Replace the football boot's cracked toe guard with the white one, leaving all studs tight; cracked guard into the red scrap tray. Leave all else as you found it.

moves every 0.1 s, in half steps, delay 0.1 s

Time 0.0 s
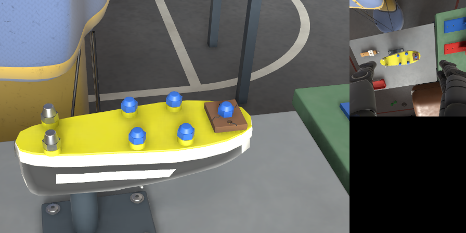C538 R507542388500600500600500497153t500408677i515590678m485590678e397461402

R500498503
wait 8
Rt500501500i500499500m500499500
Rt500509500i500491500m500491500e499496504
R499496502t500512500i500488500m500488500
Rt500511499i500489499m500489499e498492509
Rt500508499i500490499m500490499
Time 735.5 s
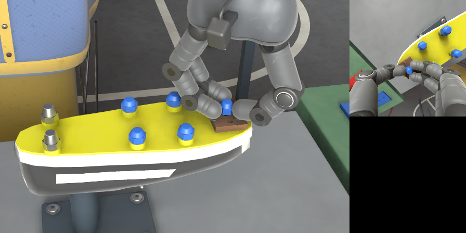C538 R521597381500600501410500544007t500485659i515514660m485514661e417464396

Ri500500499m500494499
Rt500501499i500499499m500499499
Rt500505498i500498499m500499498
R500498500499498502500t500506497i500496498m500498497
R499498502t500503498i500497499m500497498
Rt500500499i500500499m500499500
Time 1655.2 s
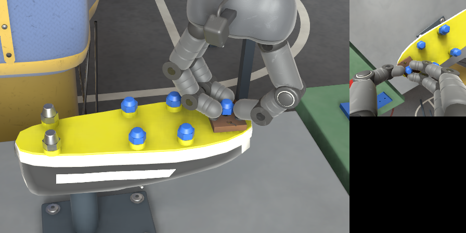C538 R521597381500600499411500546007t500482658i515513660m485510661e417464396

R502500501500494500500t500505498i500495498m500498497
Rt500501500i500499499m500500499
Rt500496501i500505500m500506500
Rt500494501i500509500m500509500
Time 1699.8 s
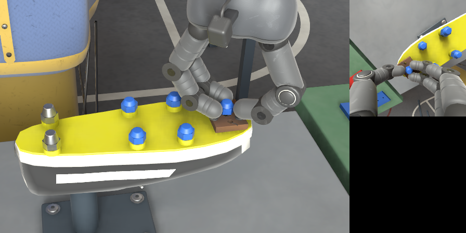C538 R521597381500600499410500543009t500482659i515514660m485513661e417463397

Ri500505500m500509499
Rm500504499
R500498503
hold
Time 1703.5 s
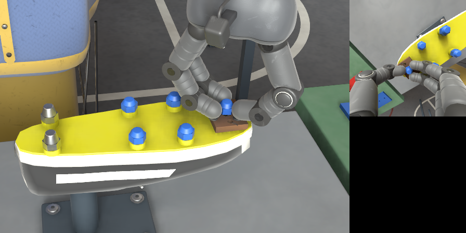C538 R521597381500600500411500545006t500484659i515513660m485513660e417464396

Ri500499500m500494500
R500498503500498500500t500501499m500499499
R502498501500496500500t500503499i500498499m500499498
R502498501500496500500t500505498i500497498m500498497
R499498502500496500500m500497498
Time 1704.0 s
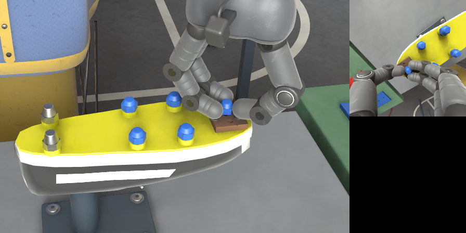C538 R520597381500600500410500544006t500483658i515511660m485511660e417464396

R499498502t500500499i500499500m500499500
Rt500497501i500501501m500501501
Rt500496500i500503500m500502500
Rt500495500i500504500m500504500
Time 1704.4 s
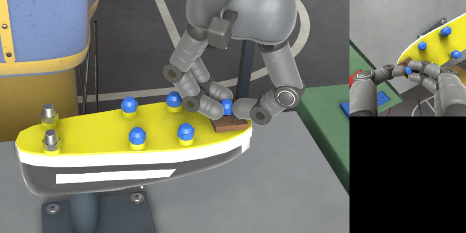C538 R520597381500600500410500543006t500483658i515511661m485512660e417463397

Rt500495500i500505500m500505500
Ri500508500m500510500
Rt500499501m500507500
Rm500504500
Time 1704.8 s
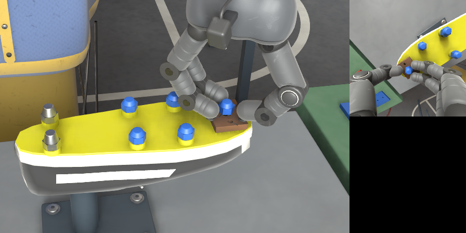C538 R520597381500600500410500543020t500477658i515519660m485520660e417463397

hold
hold
R500498503500502500500
R500498503500506500500t500506500i500495500m500495500
hold
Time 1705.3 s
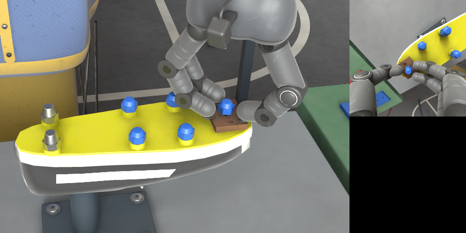C538 R520597381500600500410500544019t500479659i515520660m485520660e417464396

Rt500506500i500495500m500495500
Rt500504500i500495500m500495500
Rt500498500i500495500m500495500
R500498503i500495500m500495500
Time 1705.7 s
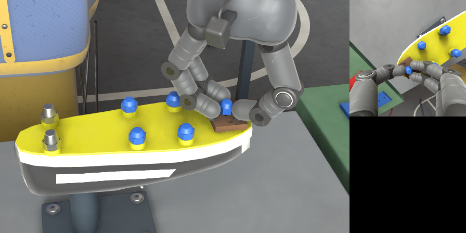C538 R521597381500600500411500545008t500484659i515514660m485514660e417464396

Ri500495500m500494500
Ri500500499m500494500
Rt500502499i500499499m500499499
R502498501498498499500t500504498i500498498m500499498
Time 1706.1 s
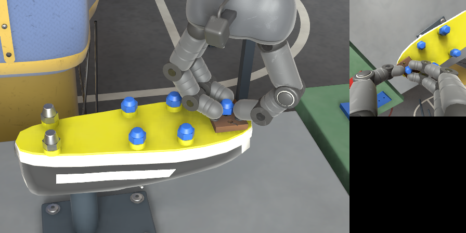C538 R520597381500600500411500545007t500482659i515512660m485510661e417464396

R502498501498496499500t500506497i500496498m500498497
R502496501500496500500t500504498
Rt500501499i500500499m500501499
Rt500496500i500505500m500506500
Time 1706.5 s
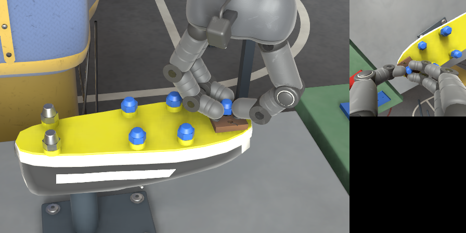C538 R521597381500600500410500543004t500485658i515511660m485511660e417463396

Rt500494501i500509500m500509500
R499498502t500494501i500508500m500509500
Ri500506500
Ri500502500m500502500
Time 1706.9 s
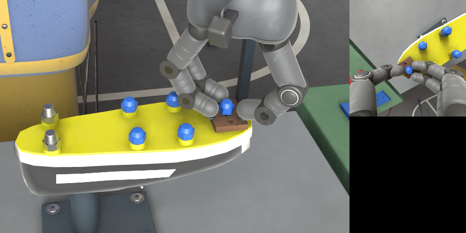C538 R521597381500600500410500543018t500479658i515519660m485520660e417463396

hold
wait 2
R499498502500502500500
R498498503500504500500t500505500i500496500m500496500
Rt500506500i500495500m500495500
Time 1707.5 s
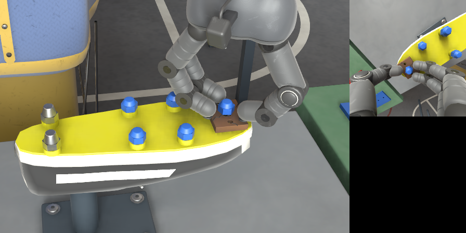C538 R521597381500600500410500544020t500478658i515521660m485521660e417464396

R500498503500502500500i500495500m500495500
Rt500504500i500495500m500495500
Rt500503500i500495500m500495500
Rt500498500i500495500m500495500
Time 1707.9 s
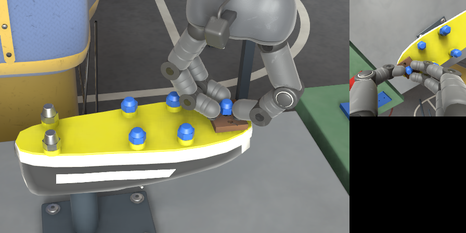C538 R521597381500600500411500545008t500484659i515514660m485514660e416464396

Ri500495500m500495500
Ri500501500m500495500
R499496502500498500500t500501500i500499500m500499500
R502498501t500503499i500498499m500499499
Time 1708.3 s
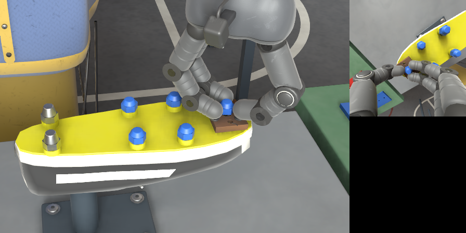C538 R520597381500600500410500545007t500482659i515512660m485510661e416464396

R502498501500496500500t500505498i500496498m500497498
Rm500497498
Rt500501499i500500499m500500499
Rt500497500i500506500m500506499
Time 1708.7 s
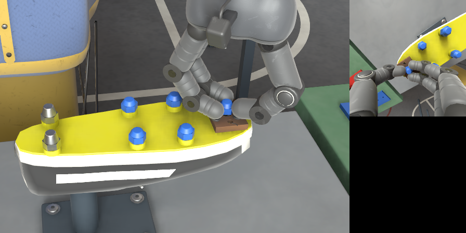C538 R521597381500600500410500543004t500484658i515511660m485511660e416464396

Rt500494500i500509500m500509499
Ri500509500m500509500
hold
Ri500502500
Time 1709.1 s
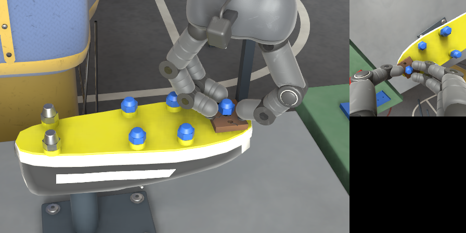C538 R521597381500600500410500543018t500479658i515519660m485519660e416464396

hold
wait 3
R499498502500504500500t500505500i500496500m500496500
Ri500495500m500495500
Rt500505500m500495500
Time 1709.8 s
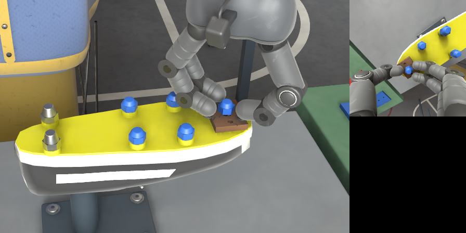C538 R520597381500600500410500545016t500480658i515519660m485519660e416464396

Rt500503500i500495500m500495500
R500498503t500503500i500495500m500495500
Rt500498500i500495500m500495500
Ri500495500m500495500
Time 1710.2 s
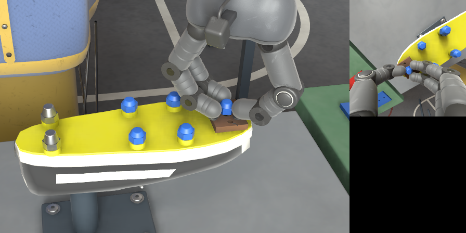C538 R521597381500600500411500545007t500484658i515512660m485513660e416464396

Ri500495500m500495500
Ri500501500m500494499
R502498501498498499500t500502500i500500499m500499499
Rt500504499i500498499m500498498
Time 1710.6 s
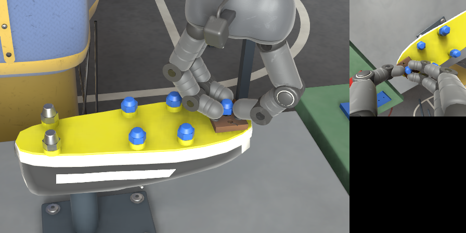C538 R520597381500600500410500544006t500482658i515511660m485510661e416464396

R502498501499496502500t500505498i500497498
Rt500502499i500500499m500500499
Rt500497500i500506500m500506499
Rt500494501i500509501m500509500
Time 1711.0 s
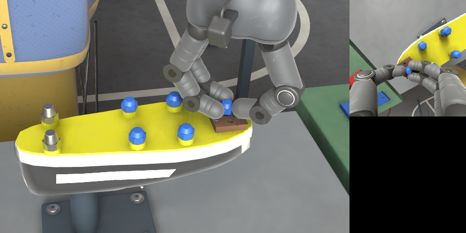C538 R521597381500600499409500543005t500484658i515511660m485511660e417463397

R499498502t500494501i500509501m500509500
Ri500506500
hold
Ri500501500
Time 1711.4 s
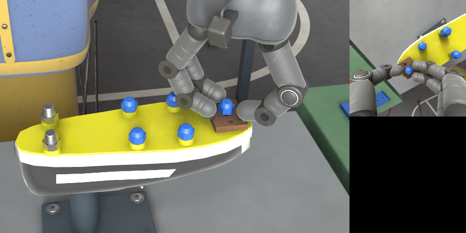C538 R521597381500600499409500543021t500478659i515521660m485521660e417463397

hold
Rm500499500
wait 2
R500498503500502500500
R500498503500506500500t500505500i500495500m500496500
Rm500495500
Rt500505500i500495500m500495500
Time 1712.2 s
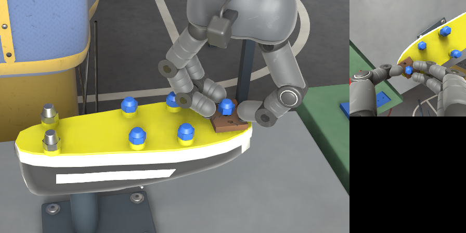C538 R521597381500600500411500545017t500480659i515519660m485519660e417464396

Rt500504500i500495500m500495500
Rt500503500i500495500m500495500
Rt500503500i500495500m500495500
Rt500499500i500495500m500495500
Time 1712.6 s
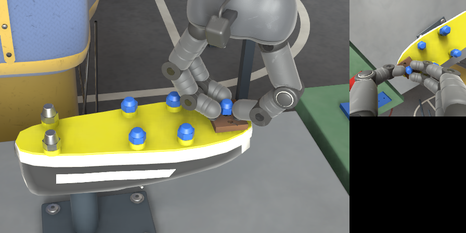C538 R521597381500600500411500545007t500484659i515514660m485513660e417464396

Ri500499500m500495500
Rt500501499i500499499m500499499
R502498501500498500500t500504498i500498498m500499498
R502498501500496500500t500506497i500497498m500498498
R500498503500496500500t500503499i500498499m500498499
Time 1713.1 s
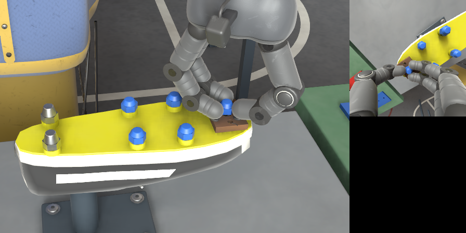C538 R521597381500600500410500544004t500485658i515511660m485511660e417464396

Rt500499500i500499500m500499500
R499498502t500498500i500501500m500500501
Rt500496500i500503500m500502500
Rt500496500i500504500m500504500
Rt500495500i500505500m500505500
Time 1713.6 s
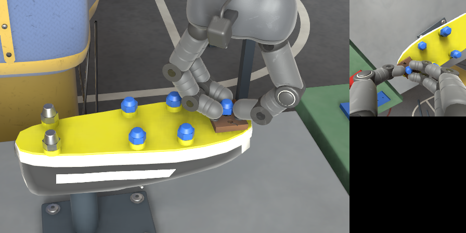C538 R521597381500600500410500543008t500482659i515513660m485512661e417464396

Rt500496500i500508500m500510500
Rt500498500i500506500
Rm500504500
hold
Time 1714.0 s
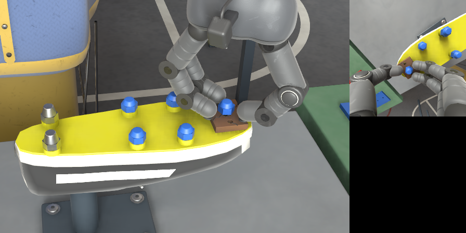C538 R521597381500600500410500543021t500478659i515520660m485521661e417464396

hold
R500498503500502500500
R500498503500504500500t500506500i500495500m500495500
R500498503500504500500m500494500
Rt500506500i500494500
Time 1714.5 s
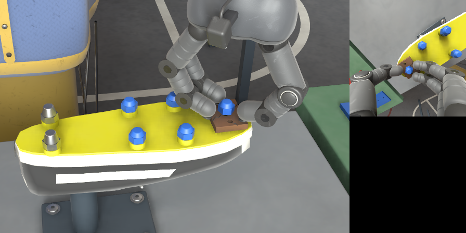C538 R521597381500600500410500544019t500479659i515520661m485520661e417464396

Rt500504500i500494500m500494500
Ri500494500m500494500
Rt500498500i500494500m500494500
Ri500500499m500494499
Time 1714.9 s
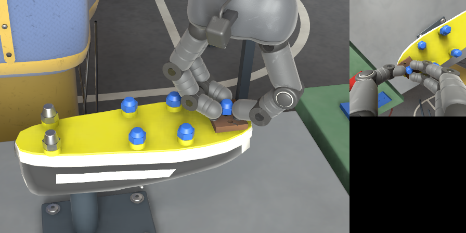C538 R521597381500600500411500545006t500485659i515513661m485513661e417464396

R499498502t500501499i500499499m500499499
Rt500504498i500497498m500498498
R502498501500498500500t500505498i500496498m500498498
R500498503500496500500
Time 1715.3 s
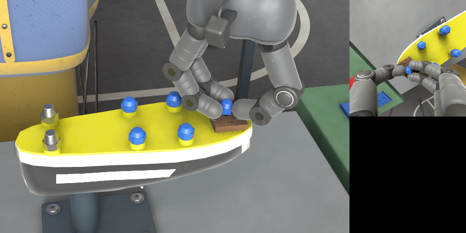C538 R520597381500600500411500545005t500484659i515512660m485511661e417464396

Rt500502499i500498499
R499496502500498500500t500501500i500499500m500499500
Rt500499500i500501500m500501500
Rt500497500i500503500m500503500
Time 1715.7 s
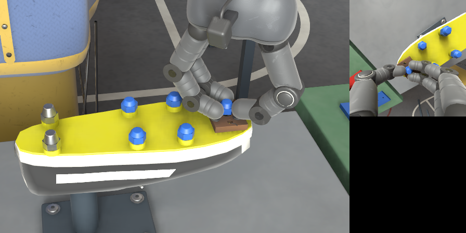C538 R521597381500600500410500543005t500484659i515511660m485511661e417464396

Rt500496500i500504500m500504500
Rt500495500i500505500m500505500
Rt500496500i500507500m500509500
Rm500506500
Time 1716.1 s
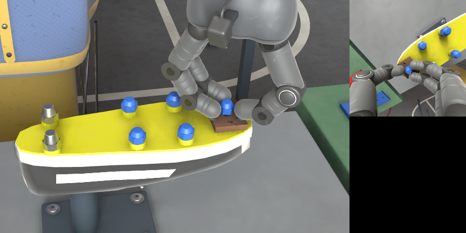C538 R521597381500600500410500543012t500480659i515515660m485515661e417464396

hold
hold
hold
R500498503498502499500
R500500503498504499500t500506500i500495500m500495500
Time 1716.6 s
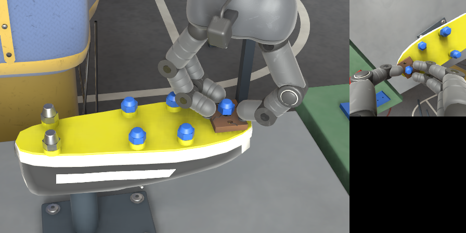C538 R521597381500600500410500543020t500478659i515521660m485521661e417464396

R500500503500504500500m500494500
Rt500506500i500495500
Rt500504500i500494500m500494500
Ri500495500m500494500
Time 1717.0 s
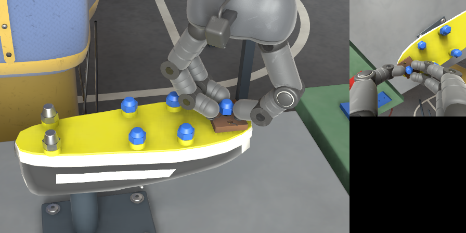C538 R521597381500600500411500545010t500484659i515516660m485516660e417464396

R499498502t500497500i500495500m500494500
Ri500500499m500494499
Rt500501499i500499499m500499499
Rt500505498i500497498m500498498
